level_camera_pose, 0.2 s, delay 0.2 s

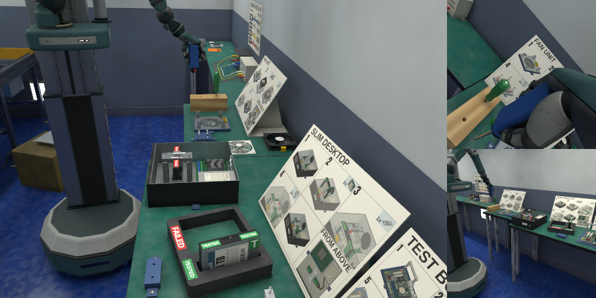R -133 390 1635, 5 100 1, 96 -5 28, 36, tips 17 21 124, 21 71 124, 5 73 125. Base. Camera 661, 1 47 88, 100 -2 0
R467598659505600501596495528036t500500500i500500500m500500500 B500500500

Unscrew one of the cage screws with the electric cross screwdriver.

R462596634495600494598506518021t503540485i499480494m500481493
